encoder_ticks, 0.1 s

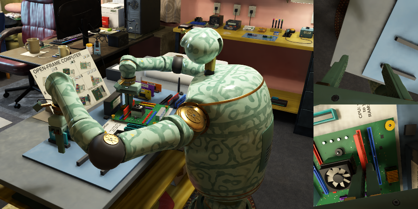R joints 100 24 -79 92 -137 124 104, 532 -93 901, 0 -1 -100, 99 17 0, 5. L joints 134 76 -99 106 -128 135 -10, 442 421 1003, 0 0 -100, 17 -99 0, 63. Torso joints 197. Base. Camera -240 1085 1595, 42 -80 -44, -88 -47 2
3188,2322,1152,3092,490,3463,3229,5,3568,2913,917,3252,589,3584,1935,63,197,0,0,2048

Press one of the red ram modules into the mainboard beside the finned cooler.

3179,2323,1150,3094,486,3454,3233,0,3568,2913,917,3252,589,3583,1936,63,197,0,0,2048
